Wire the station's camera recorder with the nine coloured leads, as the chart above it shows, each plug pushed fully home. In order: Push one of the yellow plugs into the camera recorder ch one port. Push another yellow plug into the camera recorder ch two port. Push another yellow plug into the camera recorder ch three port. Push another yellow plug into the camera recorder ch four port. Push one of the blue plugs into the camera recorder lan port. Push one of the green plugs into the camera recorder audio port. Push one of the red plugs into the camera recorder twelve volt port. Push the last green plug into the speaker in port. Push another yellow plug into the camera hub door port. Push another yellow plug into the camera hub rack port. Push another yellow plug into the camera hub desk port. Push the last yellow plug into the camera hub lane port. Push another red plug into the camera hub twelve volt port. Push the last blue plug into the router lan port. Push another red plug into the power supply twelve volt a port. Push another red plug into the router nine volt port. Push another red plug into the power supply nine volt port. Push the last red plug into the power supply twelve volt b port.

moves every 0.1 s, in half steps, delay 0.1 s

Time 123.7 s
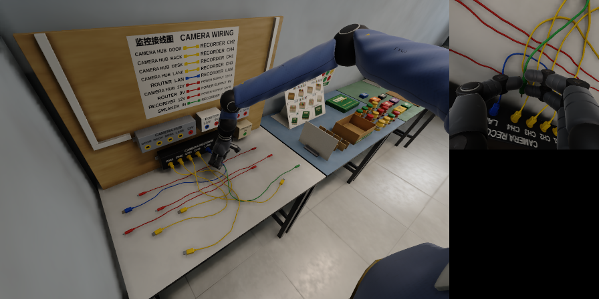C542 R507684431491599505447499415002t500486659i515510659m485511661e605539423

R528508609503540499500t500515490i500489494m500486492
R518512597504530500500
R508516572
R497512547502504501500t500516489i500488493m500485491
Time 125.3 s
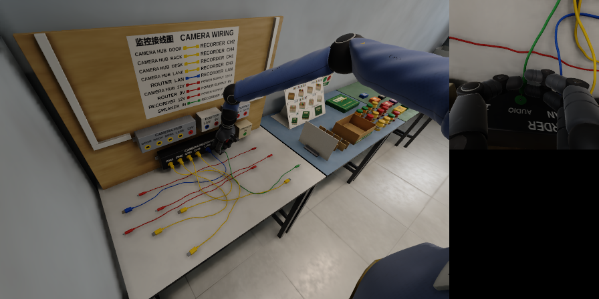C542 R510689460493599509423500436001t500486659i515509660m485511661e605546423

R492494507
R494496508
R495498506
R492496507t500516490i500489494m500486492
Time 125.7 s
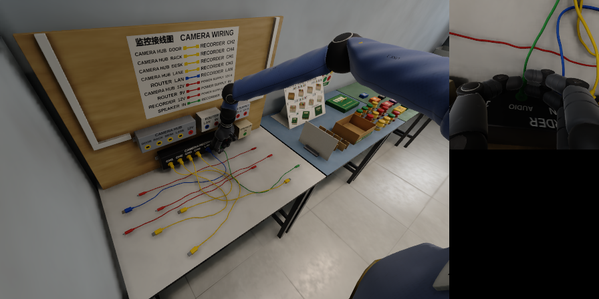C542 R509689461493599509423500436001t500486659i515509660m485511661e603545423

R491496509t500517488i500487492m500484490
R491496509t500519486i500486491m500482489
R491496509t500520486i500485491m500481489
R490496511
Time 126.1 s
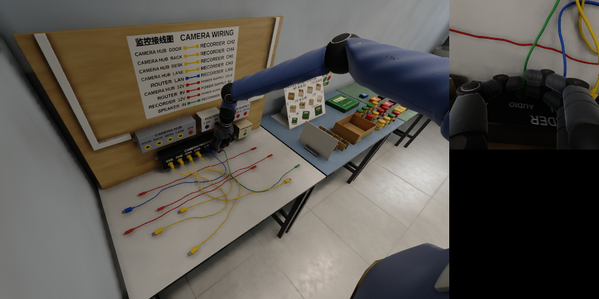C542 R508689463493599509423500436001t500487659i515509660m485511661e601546423

R489496513
R489496515
R485494517
R486496515
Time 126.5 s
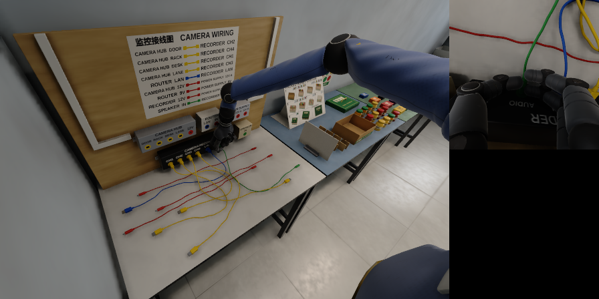C542 R507689464493599509423500436001t500487659i515509660m485511661e600546422

R499498497500500500500
R499496497
hold
hold
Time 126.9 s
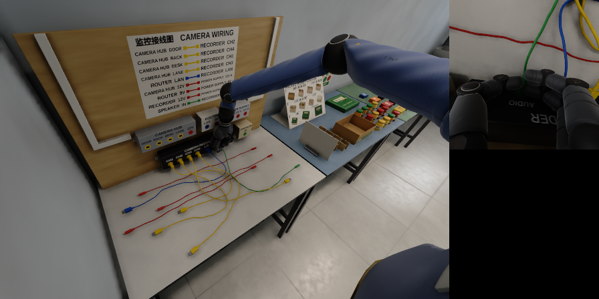C542 R507689464493599508423500436001t500487659i515509660m485511661e600546423

R498496499
hold
hold
R498496499502500501500
R499496497
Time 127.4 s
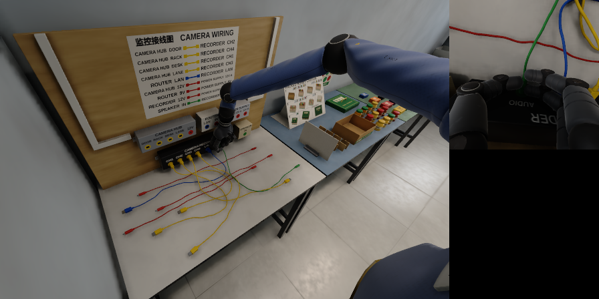C542 R507689464493599508423500436001t500487660i515509660m485511661e600546423

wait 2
R500496496m500482489
Rt500512491i500492494m500490492
Rt500499497i500505499m500503497
R502496496t500490500i500513500m500511498
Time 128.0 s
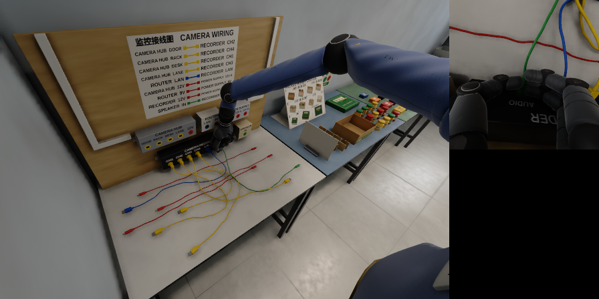C542 R507689464493599509423500436001t500487660i515509660m485511661e601546423

Rt500488501i500513501m500512500
R502496496t500490501i500510501
Rt500497500i500504501m500504501
R500494496i500501500m500501500
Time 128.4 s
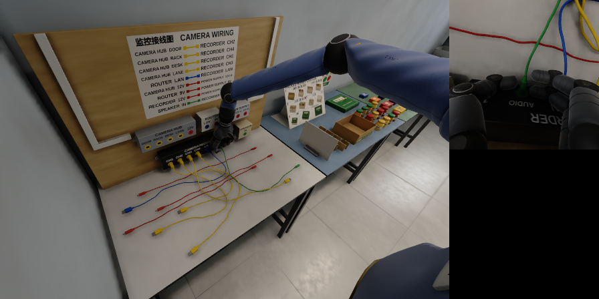C542 R507689463492599509423500436024t500476659i515522660m485522660e601546423

R502480496
R505462494500502500500
R520450490500512500500
R539448488500524500500
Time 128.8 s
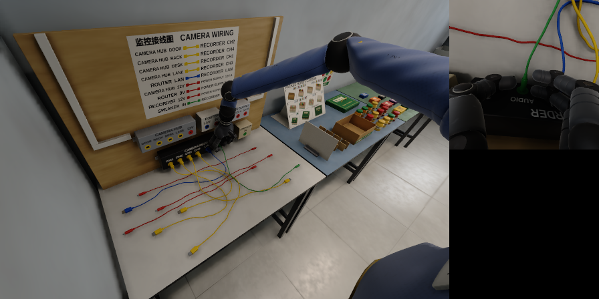C542 R508686463492599509423500436025t500476659i515523660m485523660e603544423

R553462492500538500500e540488504
R558482494498550499500
R558496499500556500500
R559502502501556498500
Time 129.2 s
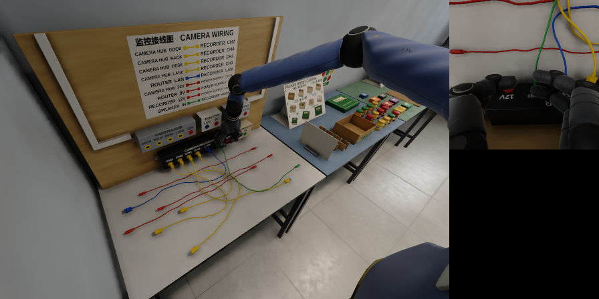C542 R516678462494599511411500454025t500476659i515523660m485523660e613540424

R557500505501556498500
R559500506500558500500e529512499
R559502511500556500500
R558502514500556500500
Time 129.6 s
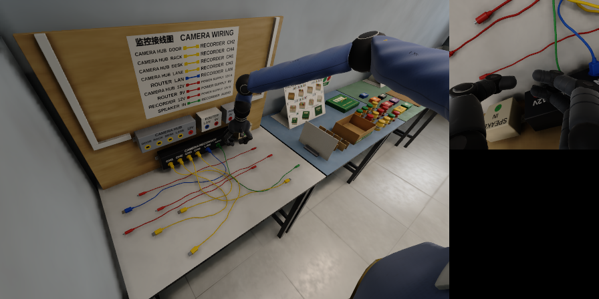C542 R531679463500599512400500499025t500476659i515523660m485523660e622543423

R557502516500556500500
R555502520500556500500
R552502525501556498500e510512498
R550504526501556498500e503512499
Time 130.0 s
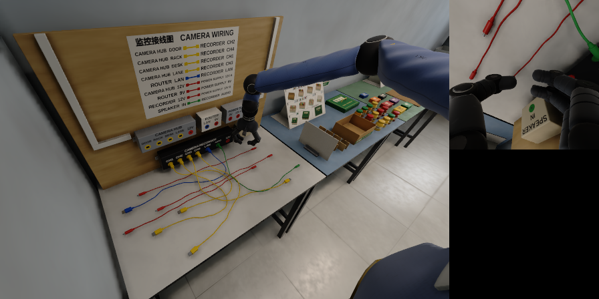C542 R543680467504599511408500540025t500476659i515523660m485523660e629546423

R547506531500556500500e503516499
R544510532500554500500
R537520529501546498500
R525528521501534498500
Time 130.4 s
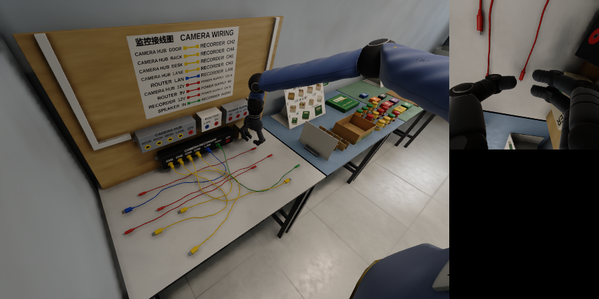C542 R553682474509599508432500573025t500476659i515523660m485523660e631548422

R513520511500518500500
R503504504502506501500
hold
hold
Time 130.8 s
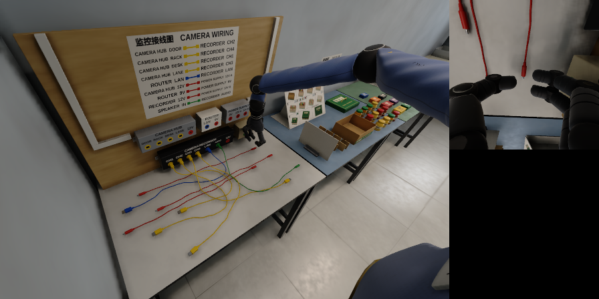C542 R556687478510599506445501583025t500476659i515523660m485523660e630552422

R500496496
hold
R500496496
hold
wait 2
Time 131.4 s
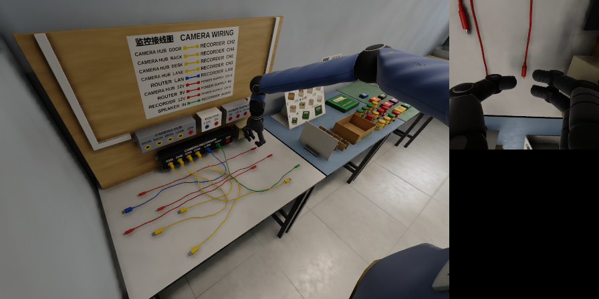C542 R556687477510599507444500583025t500476659i515523660m485523660e631552422

R501520498501502503500t500502499i500499500m500499500
R501544498504504506500t500506497i500496498m500496498
R504560497503506508500t500503499i500498499m500498499
R501556498503504508500t500506498i500495498m500495498e499532493
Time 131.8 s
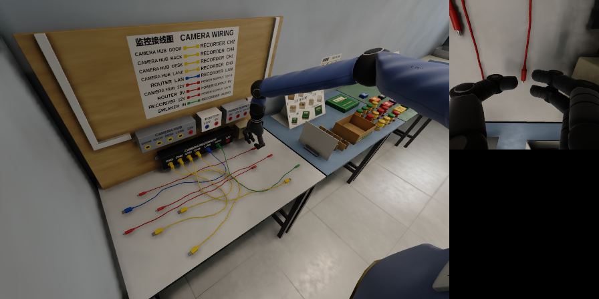C542 R556693477508599508446498584019t500479657i515521659m485521659e631554421

R499544497504502506500t500497501i500501501m500501501e493524497
R500528496t500501500i500498500m500498500
R500512496t500497502i500501502m500502502
Ri500501501m500501501
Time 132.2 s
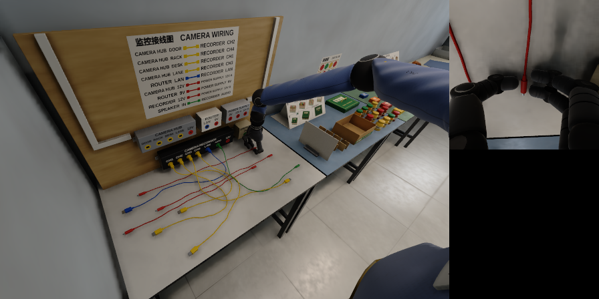C542 R556702477505599509448495585017t500480658i515519659m485519659e631559421

hold
Rt500499500
R499498497t500505500i500496500m500496500
R499502497i500495500m500495500
R499504497t500505500i500495500m500495500
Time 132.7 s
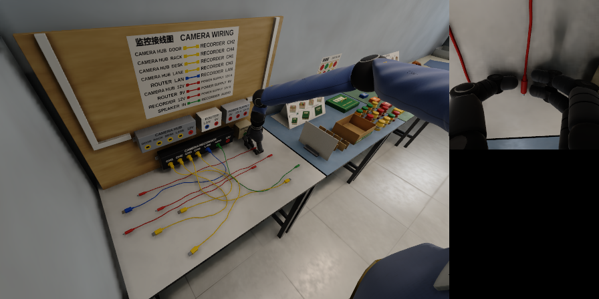C542 R557702478505599509448495585019t500478659i515520660m485520660e631559421

Rt500503500i500495500m500495500
Rt500503500i500495500m500495500
Rm500495500
Rt500498501i500496501m500501500
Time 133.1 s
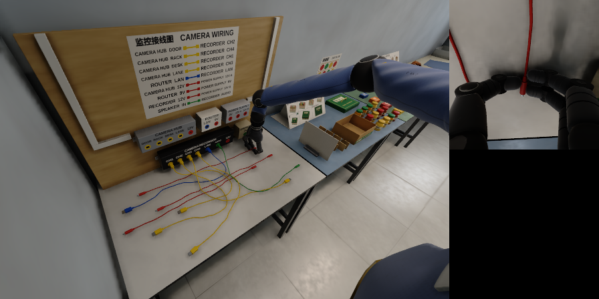C542 R556703478505599509448495585006t500485658i515513659m485513660e631560421

Ri500496501
Rt500499500i500501500m500499499
Rt500503498i500499499m500496498
hold
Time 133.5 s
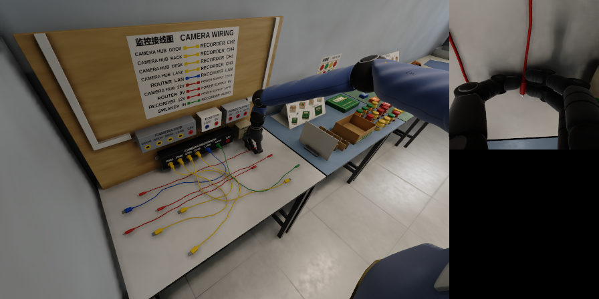C542 R556703478505599509448495585006t500484658i515511660m485514660e631560421

Rt500503499
Rm500497499
hold
hold
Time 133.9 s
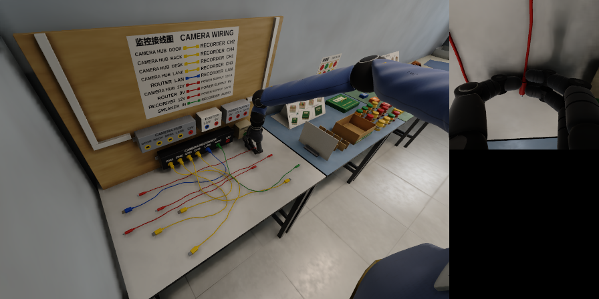C542 R556703478505599509448495585005t500485658i515511659m485512660e631560421

hold
hold
R502492496
R502480496
R500454496
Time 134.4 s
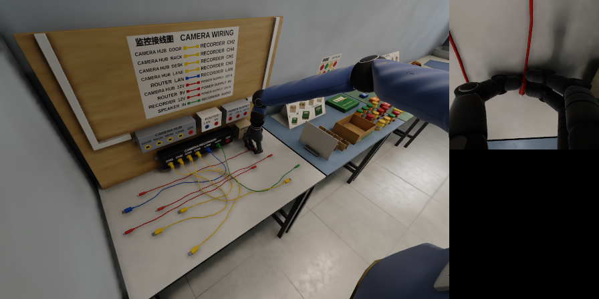C542 R556703478505599509448495585004t500485658i515511659m485512660e631560421

R499434497t500503499m500497499
R501448498i500498499
Rt500504499i500497499m500496499
R499496497t500504498m500495498
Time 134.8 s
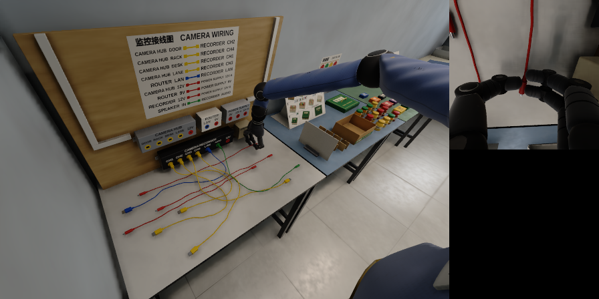C542 R556693478505599509447494585004t500485658i515511659m485512660e635555421

Rt500505498i500496499
Rt500506497i500496498m500494497
Ri500495498
Rt500507497m500493497
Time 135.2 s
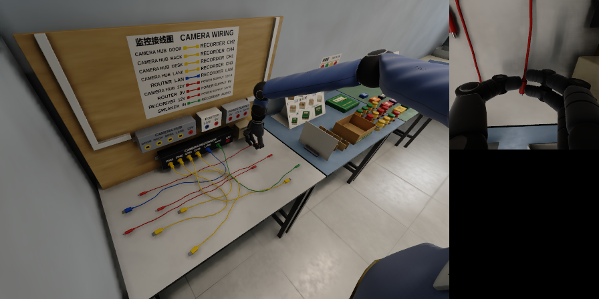C542 R556693478505599509447495585003t500485658i515511660m485512660e634555421

Rt500507496i500495497
R501496498
Rt500508495i500494497m500492496
hold
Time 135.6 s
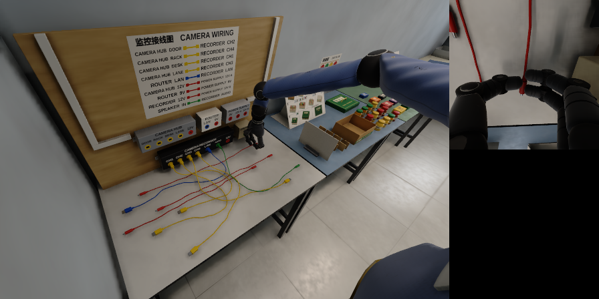C542 R556693478505599509447495585003t500486659i515510659m485511661e634555421

Rt500509495i500493497m500491496
R498488495500492500500
R497476492500474500500t500511494i500493496m500490495
R494468490499458497500e499478502
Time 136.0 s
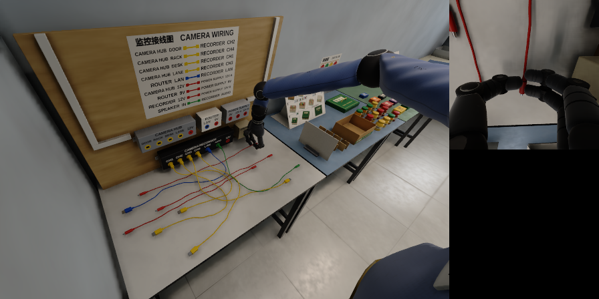C542 R556693478505599509446495584002t500486659i515510660m485511661e635555421

R487470485499450497500t500512493i500492495m500489494e494476504
R482476482499448497500e492482503
R478484481499446497500e493490501
R476486482499446497500t500513492i500490495m500488493e485490504
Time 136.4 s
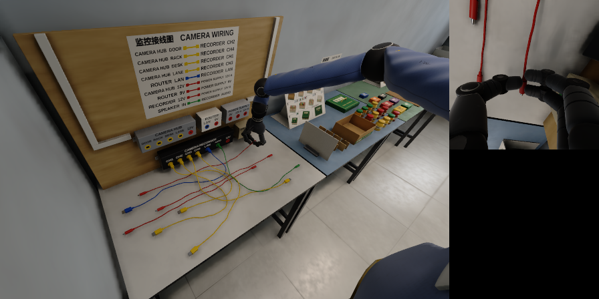C542 R554687475503599510421496561002t500486659i515510660m485511661e636549421

R473490483499444497500e486490502
R472492484501446498500t500514491m500487492e483492503
R472492484501446498500
R470494484501446498500t500515490i500489493m500486492
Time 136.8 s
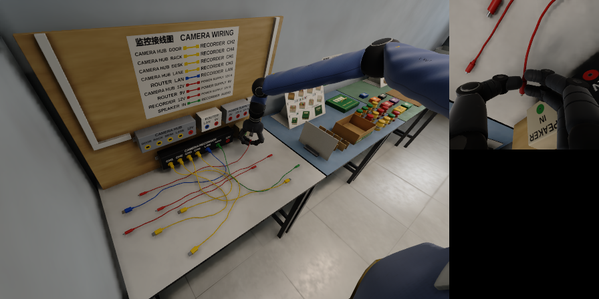C542 R548686472500599511403498525002t500486659i515509660m485511661e634546422

R471496486500446500500
R472496489500446500500
R472496489501444498500t500516489i500488493m500485491e474488503
R469496490501444498500
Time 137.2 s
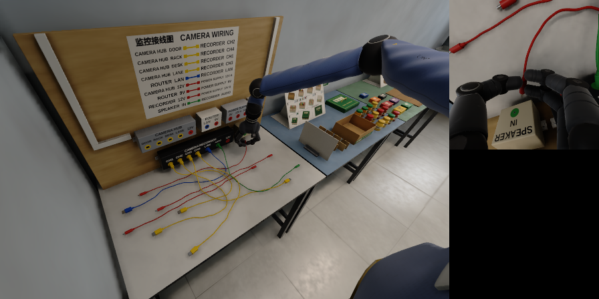C542 R543686470497599510401498490002t500486659i515509660m485511661e631545422

R467496491503446499500
R467498491503450499500t500518489i500487493m500484491
R460500492503454499500
R452504495500466500500t500519487i500486492m500483490
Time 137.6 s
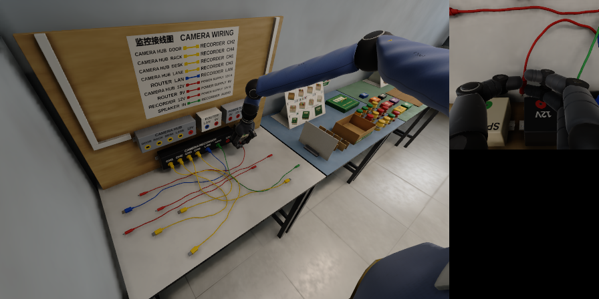C542 R535686468494599510415500448001t500486659i515509660m485511661e625542423

R449508500500484500500
R461508503t500520486i500485491m500481489
R479502501t500517489i500487493m500484491
Rt500515490i500489494m500485492
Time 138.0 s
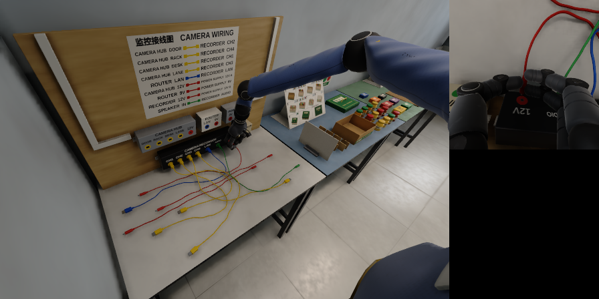C542 R526688469493599509424500435001t500487659i515509660m485511661e616544423

hold
hold
hold
R498498499
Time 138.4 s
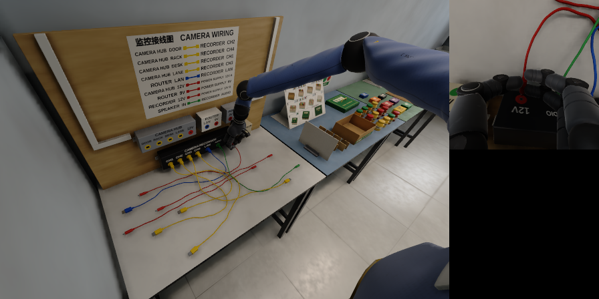C542 R525688469493599509424500436001t500486660i515509660m485511662e616544423

R495498502498500499500
R494498504e473500500
R496498505499502497500e471500500
R495496506499502497500e476510500
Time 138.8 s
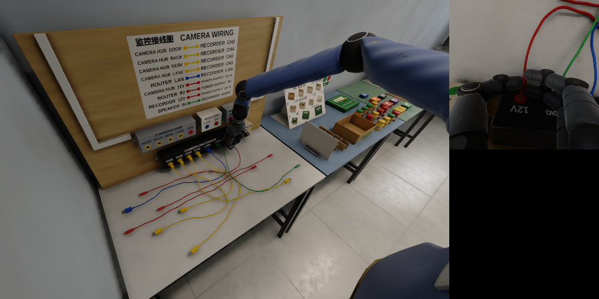C542 R524688470493599508424500435001t500486660i515509660m485511662e614544423

R493496505e479510499
R495496506e483508499
R494494508
R495498506t500516489i500488493
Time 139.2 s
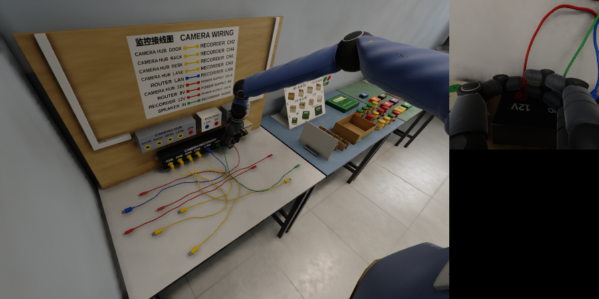C542 R523688472494600507423500436001t500486660i515509660m485511662e611544423

R491496509t500518488i500487492m500483490
R491496509t500520486i500485491m500482489
R491496509t500521485i500484490m500481488
R490494511
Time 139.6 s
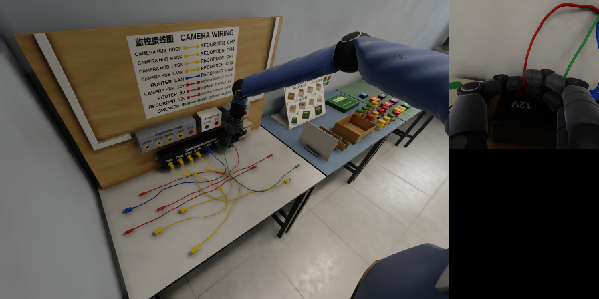C542 R522689473494600507423500436001t500487660i515509660m485511662e609544423

R489494513
R490494511
R488494512
R487494514
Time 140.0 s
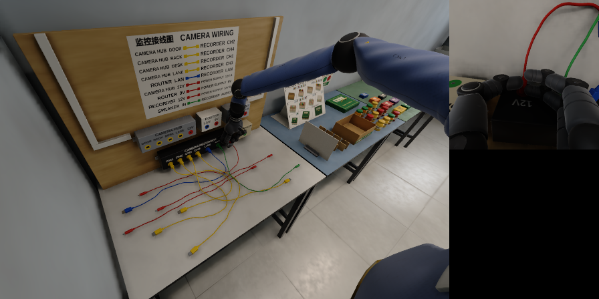C542 R522689474495600507423500436001t500487660i515509660m485511662e608545423

R485494517
R499496497
hold
hold
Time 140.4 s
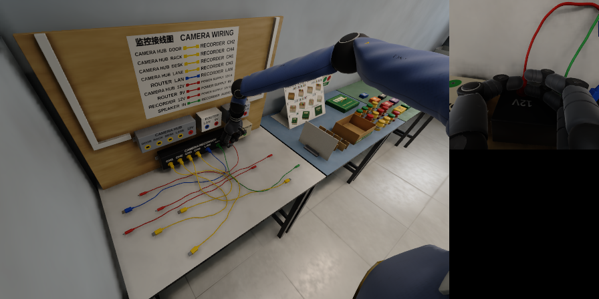C542 R522688474494600507423500436001t500487660i515509660m485511662e608545423

hold
hold
hold
R496492498
R497492496
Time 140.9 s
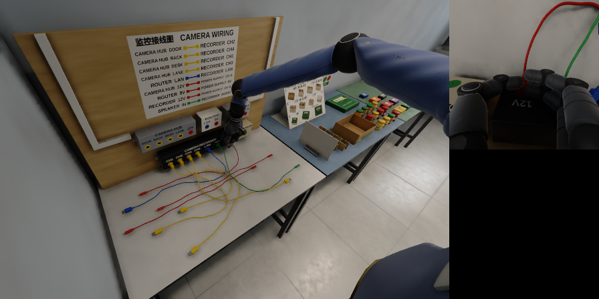C542 R522689474494600507423500436001t500487660i515509660m485511661e608545423

hold
R499494497
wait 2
R500494496t500518487i500487492m500483490
Rt500507494i500497496m500494495
